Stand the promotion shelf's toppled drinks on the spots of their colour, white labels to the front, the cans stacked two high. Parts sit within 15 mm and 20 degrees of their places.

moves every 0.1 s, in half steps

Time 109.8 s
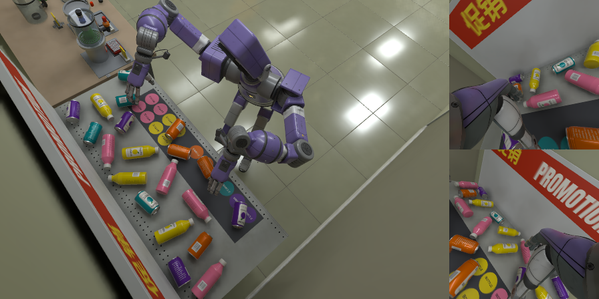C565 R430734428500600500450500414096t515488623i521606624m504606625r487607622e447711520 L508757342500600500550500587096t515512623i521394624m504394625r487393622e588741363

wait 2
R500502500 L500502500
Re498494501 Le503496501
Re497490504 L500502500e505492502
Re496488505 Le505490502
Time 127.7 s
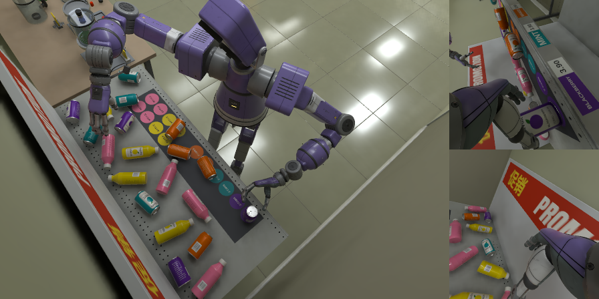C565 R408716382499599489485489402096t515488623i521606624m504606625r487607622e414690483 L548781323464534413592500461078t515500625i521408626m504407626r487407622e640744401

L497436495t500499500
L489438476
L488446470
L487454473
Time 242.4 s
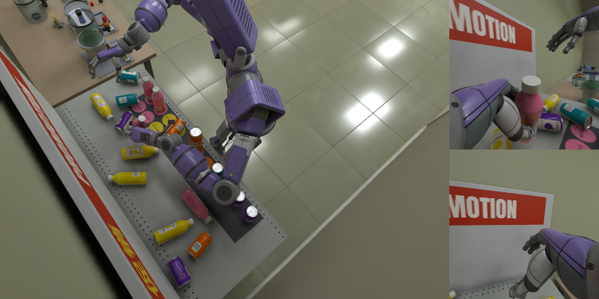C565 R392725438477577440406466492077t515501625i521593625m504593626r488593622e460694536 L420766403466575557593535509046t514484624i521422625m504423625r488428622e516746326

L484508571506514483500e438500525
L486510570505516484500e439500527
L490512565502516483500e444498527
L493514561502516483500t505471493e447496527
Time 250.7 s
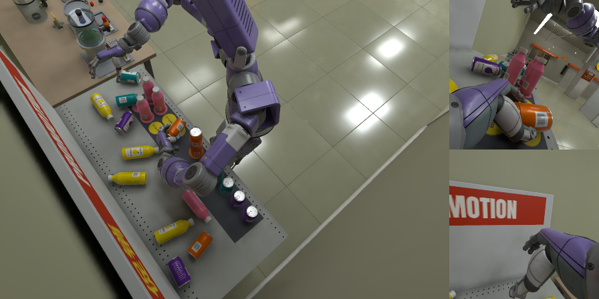C565 R392725438477577440406466492077t515501625i521593625m504593626r488593622e460694536 L456793415546546576583509445050t517487625i521422625m504421626r487426621e490723329

L500492500
L502478499
L502458499
L501444497
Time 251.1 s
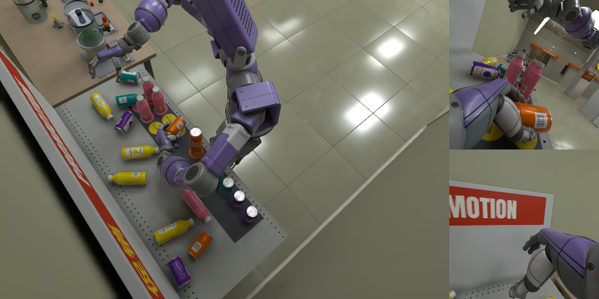C565 R392725438477577440406466492077t515501625i521593625m504593626r488593622e460694536 L456787415546547576583509445050t515487625i521422625m504421626r487426621e491720327

L502442499
L502448499e519476485
L500470500
hold
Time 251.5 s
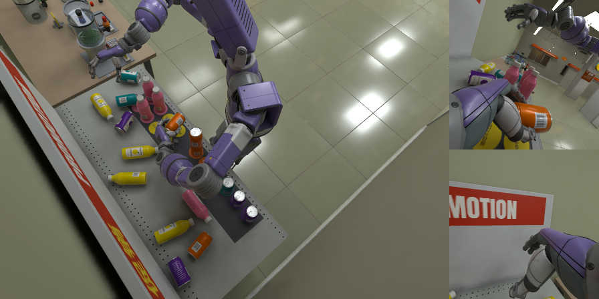C565 R392725438477577440406466492077t515501625i521593625m504593626r488593622e460694536 L456778415546547576583509445050t515487624i521422625m504421626r487426621e495714324

L500498500
hold
L500496500
L502478499501502502500
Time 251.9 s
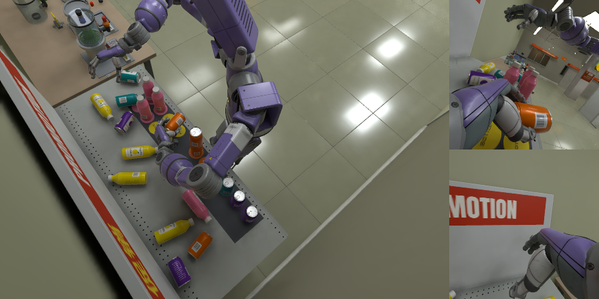C565 R392725438477577440406466492077t515501625i521593625m504593626r488593622e460694536 L456777415546547576583509445050t515487624i521422625m504421626r487425621e495714324

L503456496500504504500
L505432493501510511500
L508418489502518515500e522458486
L512412484501524522500
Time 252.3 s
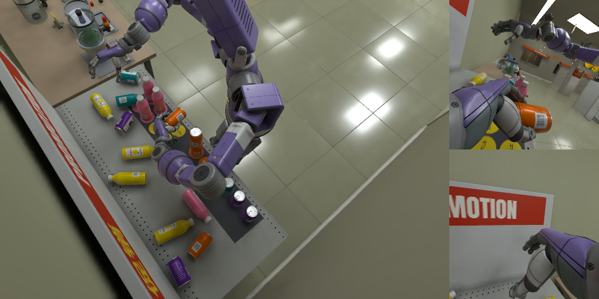C565 R392725438477577440406466492077t515501625i521593625m504593626r488593622e460694536 L458762413548551571576517437050t515487624i521422625m504421626r487425621e498706322

L517418481501524527500
L519424480500524530500e531474485
L519436480499524528500e527484487
L520442478499524528500
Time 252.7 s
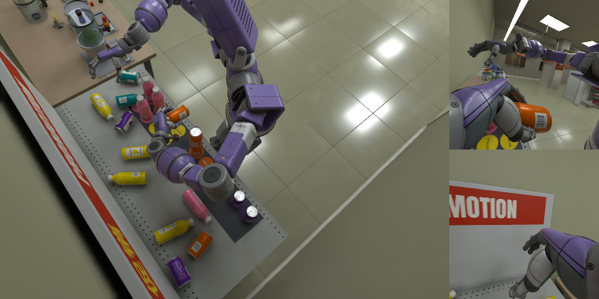C565 R392725438477577440406466492077t515501625i521593625m504593626r488593622e460694536 L462747408548562562558531425050t515487624i521422625m504421626r487425621e504700319

L521444477500524530500
L522452478500524530500
L523456480499522531500
L524460477499522531500
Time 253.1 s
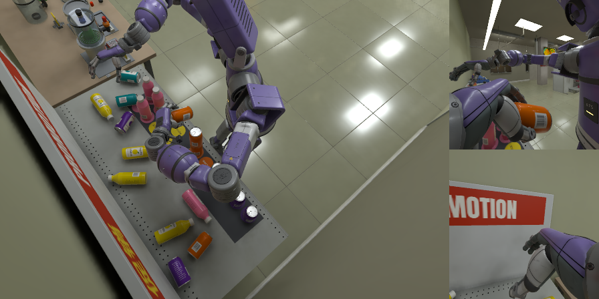C565 R392725438477577440406466492077t515501625i521593625m504593626r488593622e460694536 L467737403542573554535542416050t515487624i521422625m504421626r487426621e510696317

L526462476500522530500
L526466476500522530500
L526468476499522531500
L526470476499522531500t503470493i499516497r501503500
